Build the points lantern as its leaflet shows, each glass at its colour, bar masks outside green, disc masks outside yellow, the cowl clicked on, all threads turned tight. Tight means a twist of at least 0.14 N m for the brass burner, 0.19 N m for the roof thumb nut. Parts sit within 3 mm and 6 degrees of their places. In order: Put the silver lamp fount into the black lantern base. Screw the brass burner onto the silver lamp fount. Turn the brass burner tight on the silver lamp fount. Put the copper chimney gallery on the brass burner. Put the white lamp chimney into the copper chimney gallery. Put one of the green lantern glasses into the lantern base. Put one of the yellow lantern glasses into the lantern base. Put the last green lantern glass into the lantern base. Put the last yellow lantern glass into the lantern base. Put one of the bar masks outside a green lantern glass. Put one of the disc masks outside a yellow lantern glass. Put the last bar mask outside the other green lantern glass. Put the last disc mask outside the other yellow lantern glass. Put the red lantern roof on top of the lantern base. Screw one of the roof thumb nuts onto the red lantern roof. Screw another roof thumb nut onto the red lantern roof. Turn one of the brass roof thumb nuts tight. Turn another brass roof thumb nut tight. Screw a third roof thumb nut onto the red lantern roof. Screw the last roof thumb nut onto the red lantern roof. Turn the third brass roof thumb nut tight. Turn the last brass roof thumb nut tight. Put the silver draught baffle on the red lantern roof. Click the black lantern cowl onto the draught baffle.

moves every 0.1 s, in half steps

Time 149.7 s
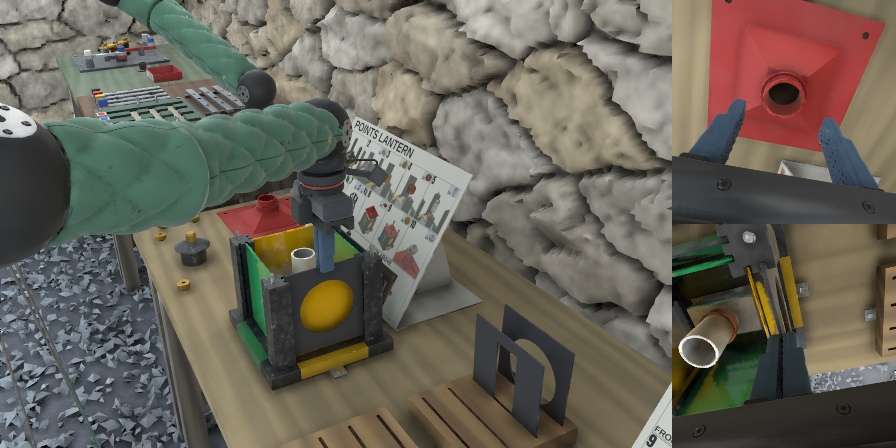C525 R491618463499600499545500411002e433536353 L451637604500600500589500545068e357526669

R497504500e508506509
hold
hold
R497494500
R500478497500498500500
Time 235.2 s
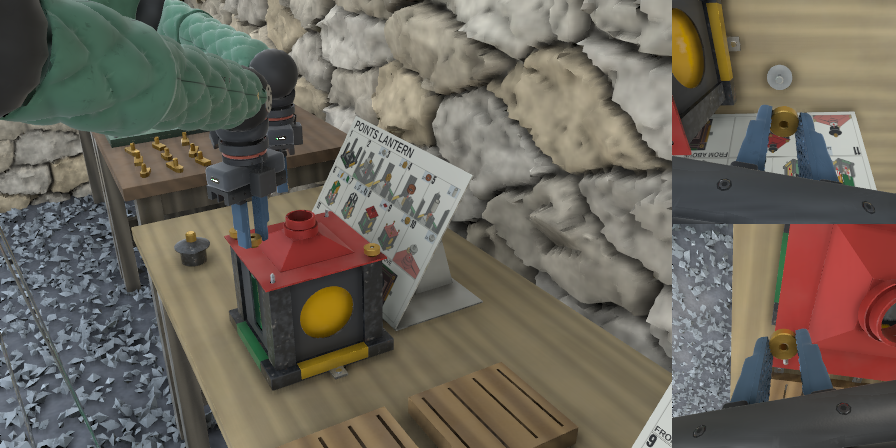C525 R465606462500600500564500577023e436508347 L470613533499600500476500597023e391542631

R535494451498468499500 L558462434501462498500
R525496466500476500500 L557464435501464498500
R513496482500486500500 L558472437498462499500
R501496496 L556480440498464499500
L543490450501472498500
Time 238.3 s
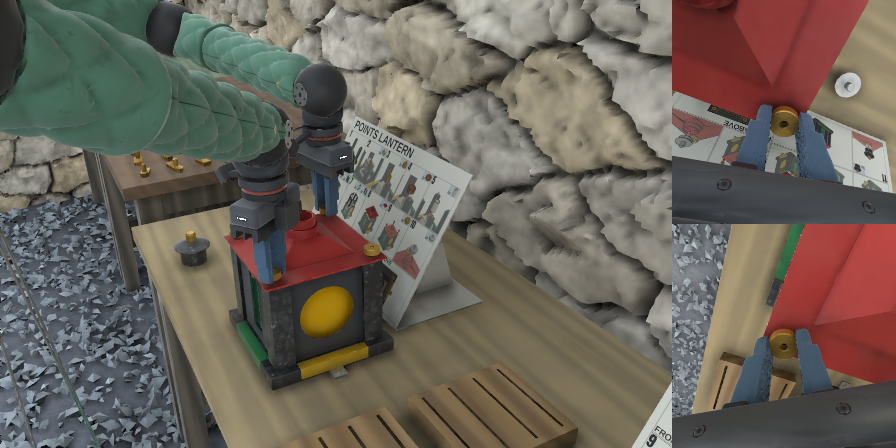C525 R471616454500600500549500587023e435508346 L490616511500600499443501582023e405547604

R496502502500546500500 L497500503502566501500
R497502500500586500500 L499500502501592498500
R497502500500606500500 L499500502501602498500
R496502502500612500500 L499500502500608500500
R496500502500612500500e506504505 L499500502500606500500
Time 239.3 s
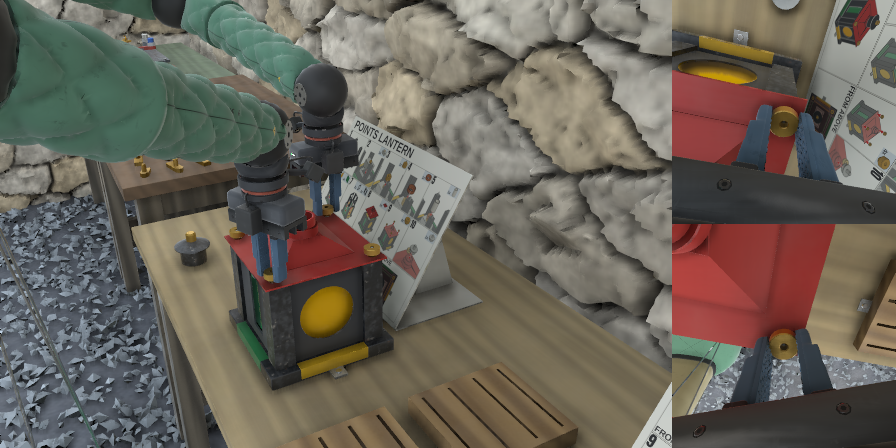C525 R471616454500600500571500430023e434510345 L490616511500600500594500535023e411532606

R499500502500612500500e508504507 L497500500498606499500
R499500502500612500500 L497500500500604500500
R499500502500612500500 L497500500500604500500
R497500500498612499500 L497500500500606500500
R497500500498610499500 L497500500500606500500
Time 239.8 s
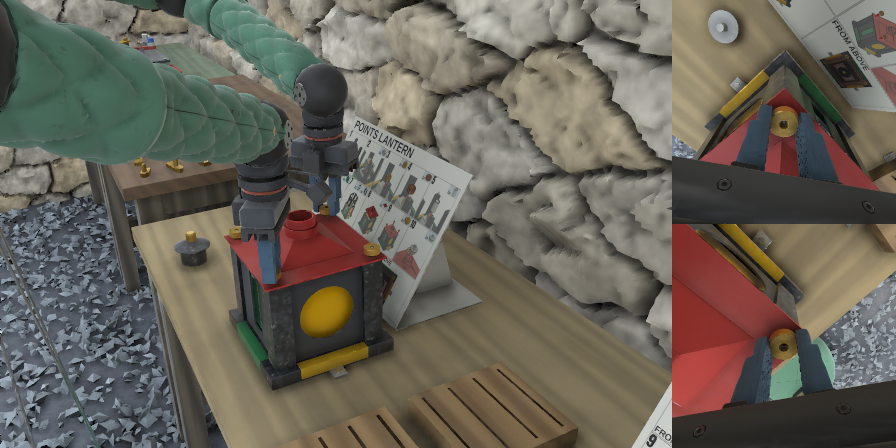C525 R471616455500600500478500402023e433510345 L490616511500600500583500444023e413526605

R497500500500612500500 L496500502500608500500
R497500500500612500500 L496500502500606500500
R497500500500612500500e508506509 L496500502500604500500
R497500500500612500500 L496500502500606500500
R497500500500608500500 L496500502500608500500
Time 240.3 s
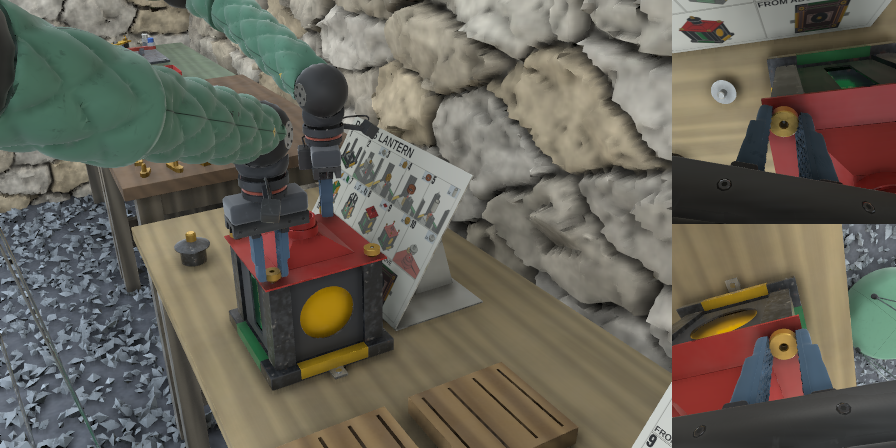C525 R471616455500600500405500467023e433511345 L490616511500600500500500400023e414521605

R498500499500580500500 L496498502500606500500
R498500499500546500500 L496498502500600500500
R497500500500520500500 L496498502500574500500
L496498502500544500500
L496498502500520500500
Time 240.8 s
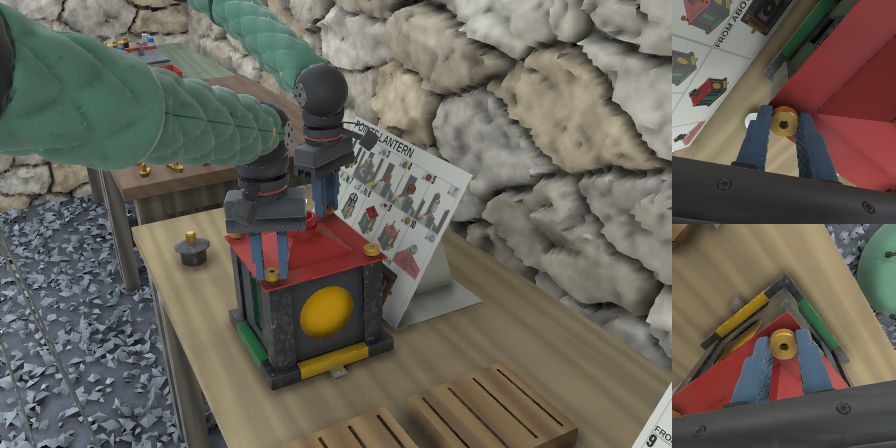C525 R471616455500600500400500497023e433511345 L490616510500600500439500421023e415519604

hold
L496498502500502500500
hold
hold
R497500500499500502513 L496500502500500500513
hold
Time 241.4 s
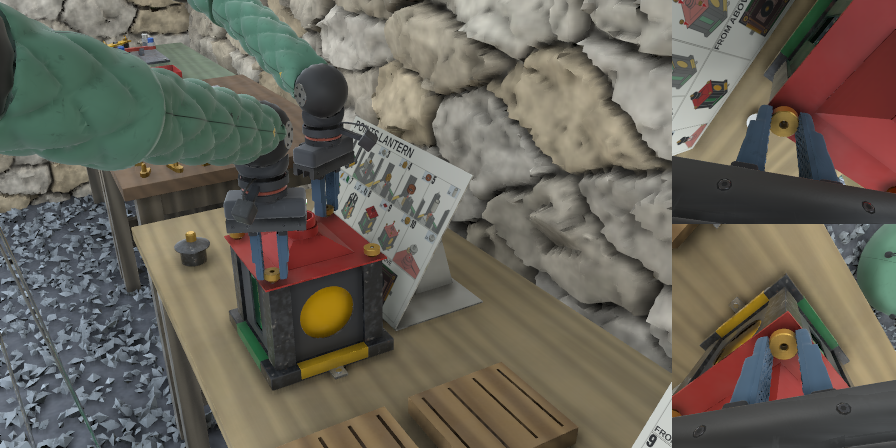C525 R471616455500600500400500497023e433512345 L490616510500600500438500422023e415518604

hold
hold
R497496500500494500500 L497496500500492500500
R497496500500454500500 L497494500500454500500
R497496500500412500500 L497496500500412500500
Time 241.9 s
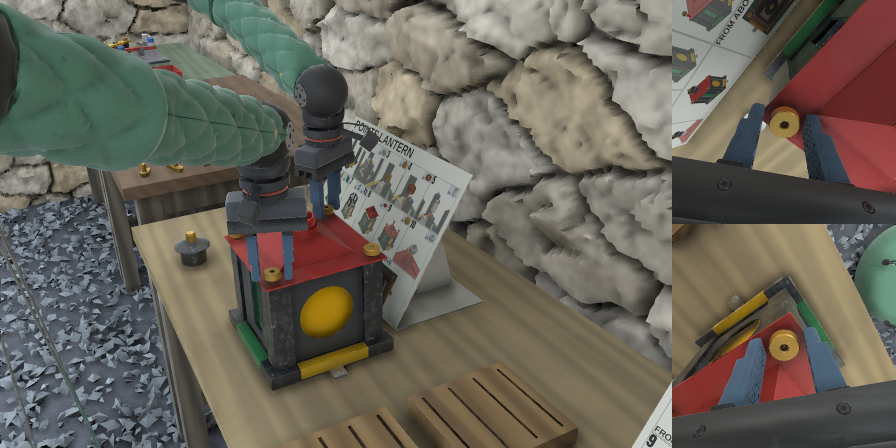C525 R471616455499600500401499483036e433512345 L490616511500600500449500414036e415519604

R497498500500394500500 L497496500500392500500
R497498500500390500500e511500509 L497496500500388500500
R497498500500386500500 L496498502500386500500
R499496502501386498500 L496498502500386500500
R497496500500388500500 L497498500501388498500
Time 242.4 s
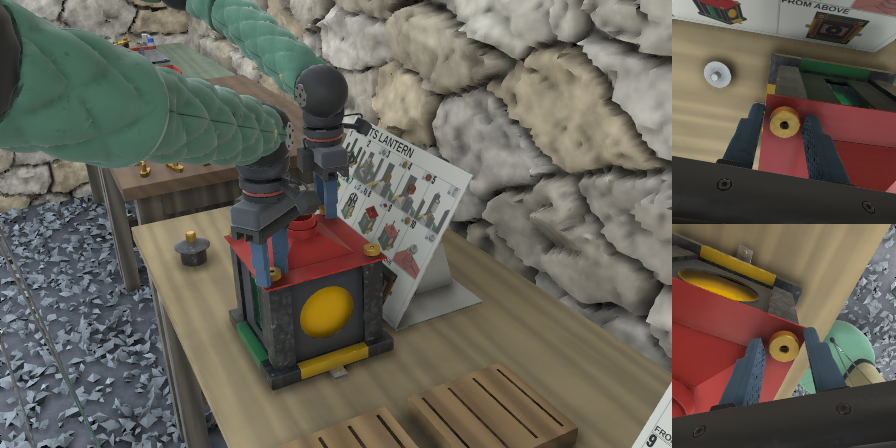C525 R471616455500600500462500408036e433511345 L490616511499600500547500412036e414523605

R497496500500388500500 L497496500501388498500
R496496502500386500500e511498509 L497496500500388500500
R497496500500388500500 L499496502498388499500
R499496502500386500500 L496498502500386500500e494536489
R497498500500386500500 L496498502500386500500
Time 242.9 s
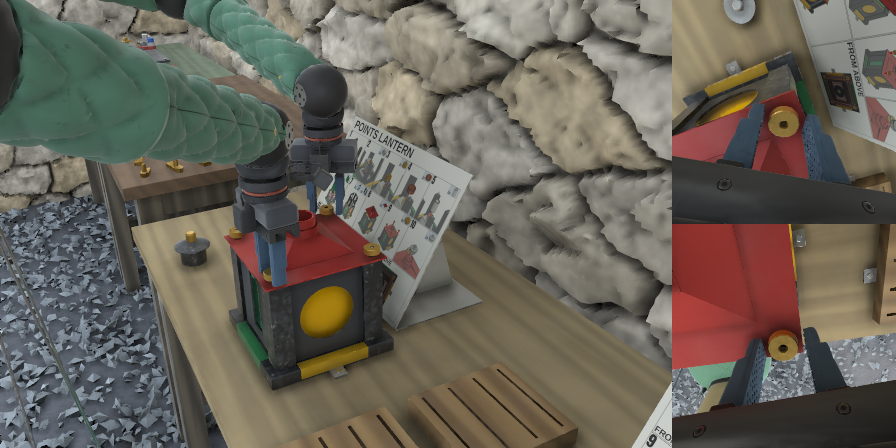C525 R471616454500600500560500420036e434510345 L490616511500600500600500495036e412528606

R496498502500388500500 L499498502500388500500
R497496500500388500500e511496509 L497496500500388500500
R497498500500386500500 L496496502501386498500
R497496500500388500500 L497498500501388498500
R496498502500388500500 L497498500500388500500
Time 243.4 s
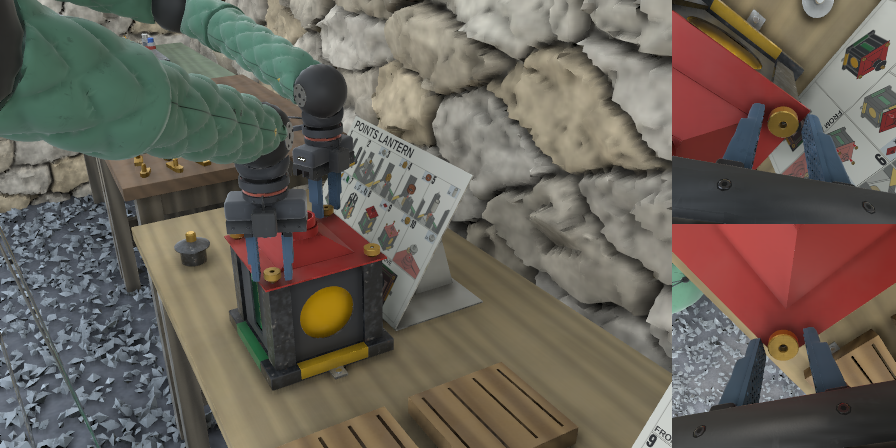C525 R471616454500600500599500511036e434509345 L490616511500600500555500584036e409535606

R497496500500388500500 L497496500500388500500
R497498500500386500500 L497496500500386500500
R497498500500386500500 L496498502500386500500
R496496502500386500500e512498511 L497498500500386500500
R496496502500388500500 L497498500500388500500
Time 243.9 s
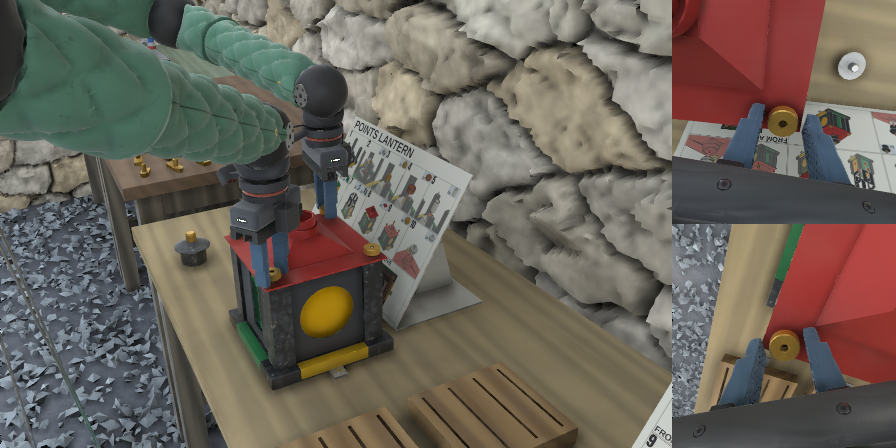C525 R471616454499600500541500591036e435508346 L490616511500600500456500590036e406543605

R499496502501388498500 L497496500501388498500
R497498500501386498500 L496496502500386500500
R497496500500388500500 L497496500500388500500
R496496502500394500500 L497498500500394500500
R497498503500422500500e511498509 L497498500500424500500e492534472
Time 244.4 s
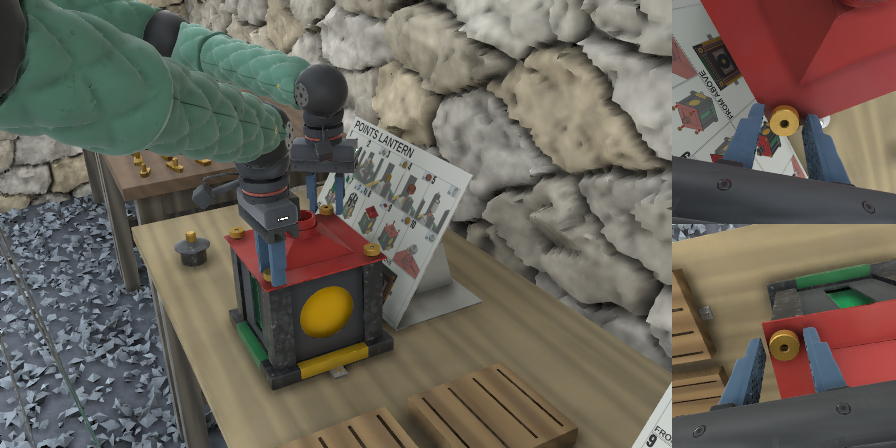C525 R471616454500600500444500583036e435507346 L490616511500600500400500510036e403553603

R497498500500454500500 L496498502500454500500
R499496502500480500500 L497498500500480500500
hold
L497496500
R497496500500500500464 L496496502500500500464
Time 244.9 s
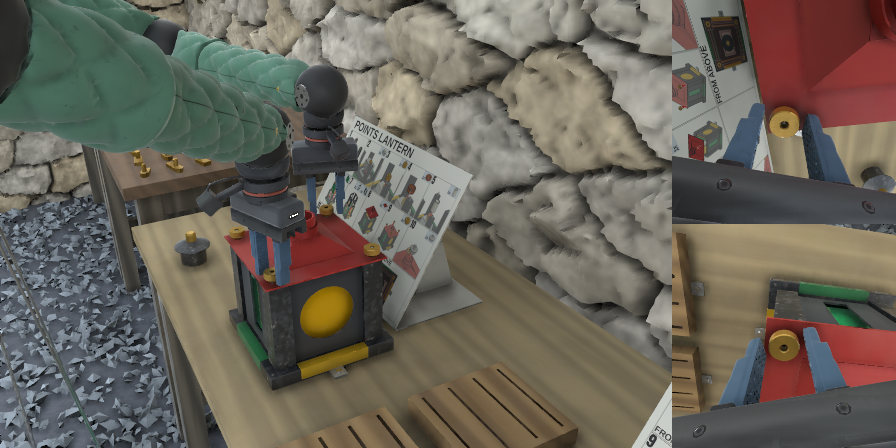C525 R471616455500600500427500569036e436507346 L490616511500600500401500489036e401556602

hold
L497496500
hold
R497498500500508500500 L497496500501508498500
R497498500498546499500 L497496500500544500500
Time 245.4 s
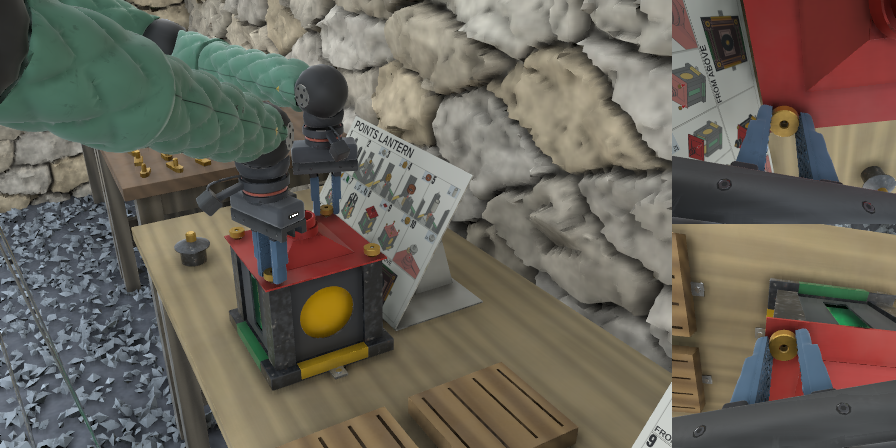C525 R471616455499600500429499570023e436507346 L490616511500600500400500490023e401555602

R497498500498588499500 L497496500500582500500
R497498500500610500500 L497496500500602500500
R497498500500612500500 L497496500500604500500
R497498500498614499500e508506507 L497496500500608500500
R497496500498614499500 L497496500500606500500
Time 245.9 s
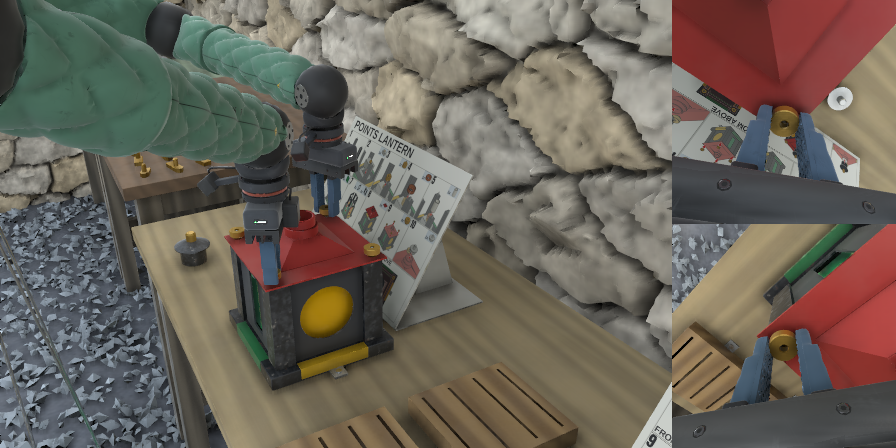C525 R471616455500600500514500599023e435508346 L491616511500600500429500570023e405546604

R497496500500614500500 L496496502500604500500
R497496500500612500500 L496496502500606500500
R497496500498612499500 L496496502500606500500
R497496500498614499500e508508509 L496496502500606500500
R497496500500614500500 L496496502500606500500
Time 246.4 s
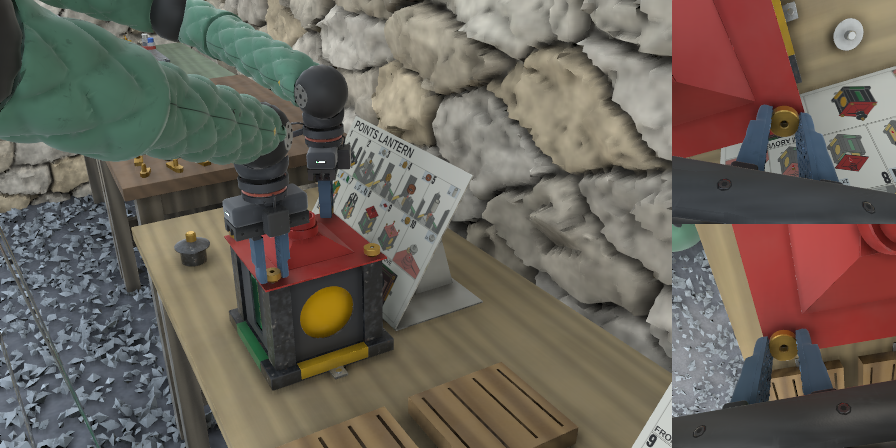C525 R471616454500600500592500538023e434509345 L491616511500600500517500598023e408538605

R497496500500614500500 L496496502500608500500
R497496500499614502500 L496496502500606500500
R497496500499612502500e509504508 L496496502500604500500
R497496500500612500500 L496496502500604500500
R497496500500614500500 L496496502500606500500
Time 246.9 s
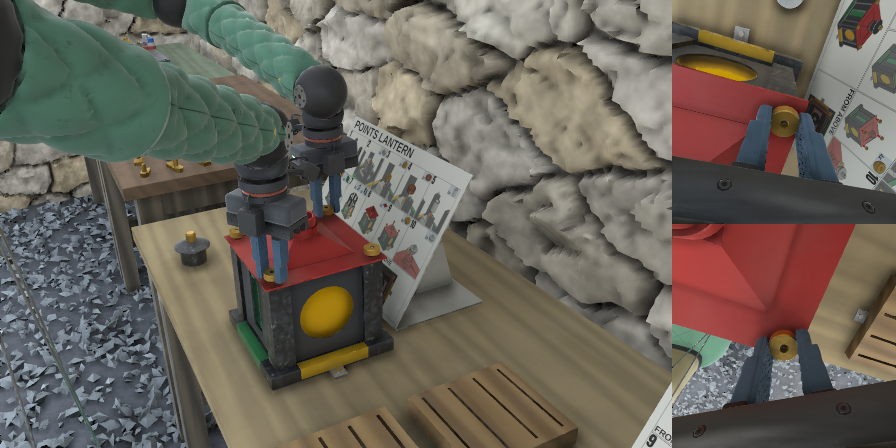C525 R471616454500600500580500440023e434509345 L490616510500600500591500541023e411531606

R497496500500614500500 L497496503500608500500
R497496500500612500500 L497496503500606500500
R497496500500614500500 L497496503500606500500
R497496500500612500500 L497496503500606500500
R497496500500612500500e506502505 L497496503500604500500
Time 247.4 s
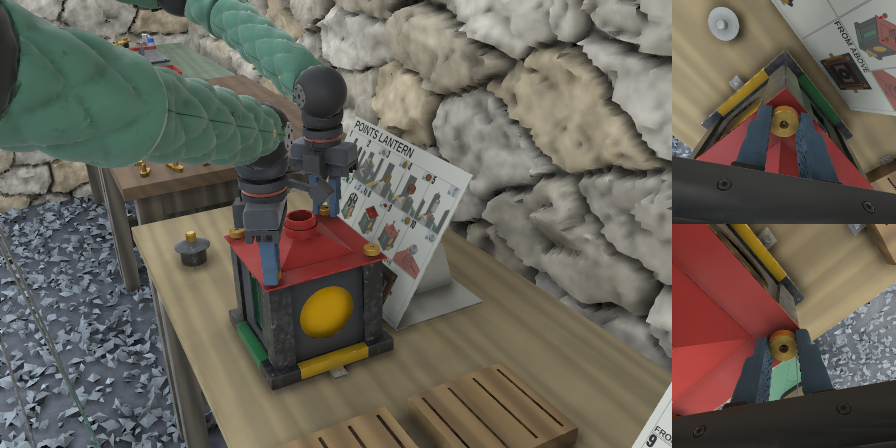C525 R471616455500600500488500401023e433511345 L490616510500600500584500447023e413525605

R497496500500614500500 L497494503500606500500
R497496500500614500500 L497494503500606500500
R497496500500614500500 L497494503500608500500
R497496500500614500500 L499494502500608500500
R497496500500608500500 L499494502500606500500
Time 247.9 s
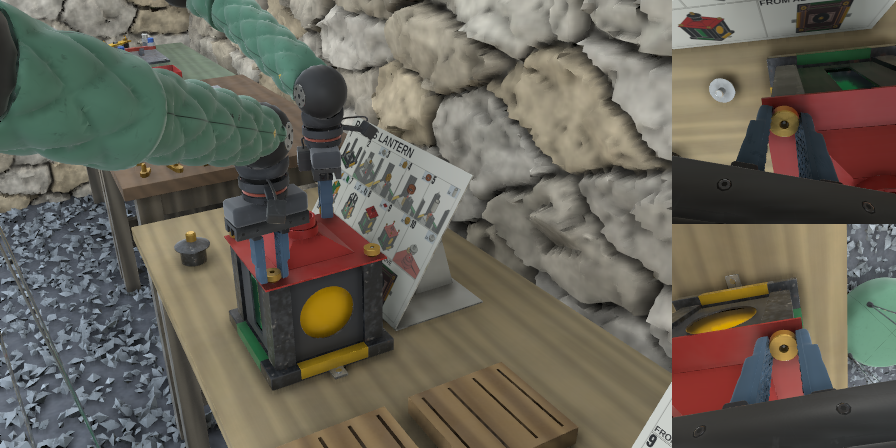C525 R471616455500600500408500460023e433511345 L490616511500600499504499400023e414521605

R497496500500580500500 L499494502500606500500
R497496500500546500500 L499494502500602500500
R497496500500520500500 L499494502500574500500
L499494502500542500500
L499494502500520500500
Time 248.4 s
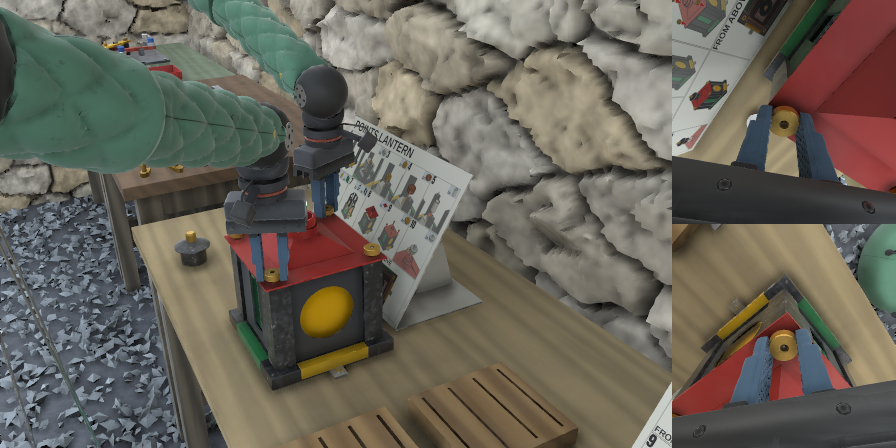C525 R471616455500600500400500499023e433512345 L490617511499600500435499424023e415518604

hold
hold
R497496500500500500513 L497494500501498498513
hold
hold
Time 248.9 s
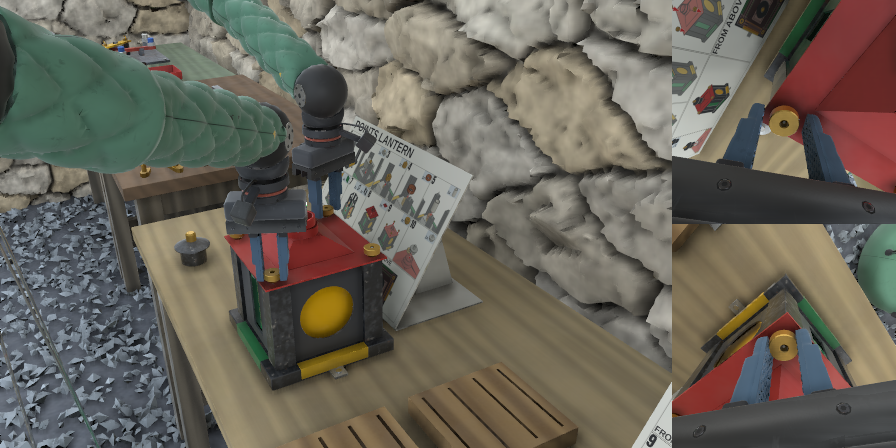C525 R471616455500600500400500500023e432512345 L490616511500600500433500426036e415518604

hold
R497496500500492500500 L497498500500492500500
R497496500500454500500e509500508 L499498502500454500500
R496496502500412500500 L499498502500412500500
R497496503500392500500 L496496502498392499500
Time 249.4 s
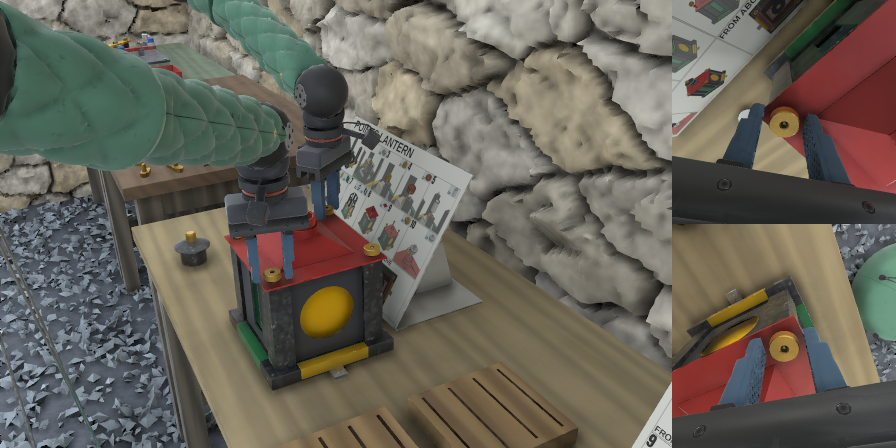C525 R471616454500600500405500468036e433511345 L491616511500600500460500408036e415519604

R496498502500388500500 L496496502498388499500
R497496500500388500500 L496496502500388500500
R497496500500388500500e512498511 L497496500500388500500
R497496500500388500500 L497496500500388500500
R499496502500386500500 L497498500500386500500
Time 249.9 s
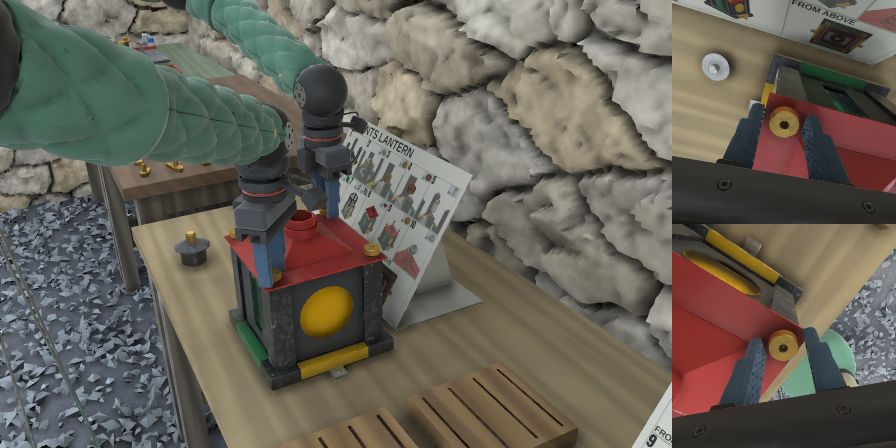C525 R471616454500600500479500402036e434510345 L490616511500600500558500418036e413523605

R497498500500386500500 L497498500500386500500
R497498500500384500500 L497496500500384500500
R497496500500386500500 L497496500500386500500
R497496503500386500500e511498509 L496498502500386500500e495534488
R497496503500386500500 L497496503500386500500
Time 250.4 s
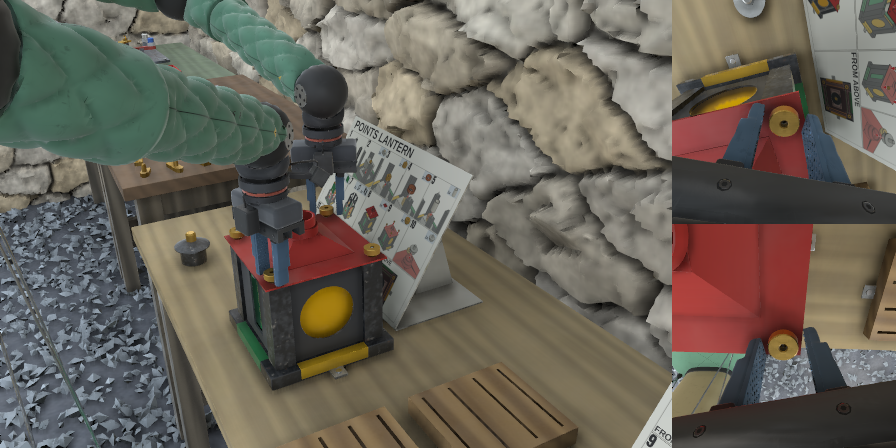C525 R471616454500600500574500433036e434510345 L490616510500600500600500509036e412529606

R499496502500388500500 L497496503501388498500
R496498499500390500500 L497498500501390498500
R496498499500388500500 L497496500500388500500
R497496500500386500500 L496496499500386500500
R499496502500388500500e511500509 L497498500500388500500
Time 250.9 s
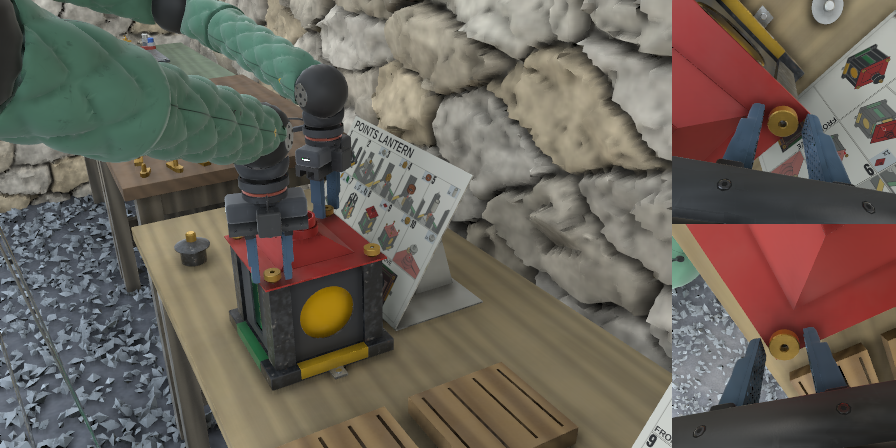C525 R471616454500600500598500520036e434509345 L490616511500600500552500585036e409535606

R499496502500388500500 L497498500500388500500
R496496502500386500500 L496496502500386500500
R496498502500386500500 L496496502501386498500e490540481
R497496500501386498500 L497496500501386498500
R497496500501388498500 L496498499500388500500
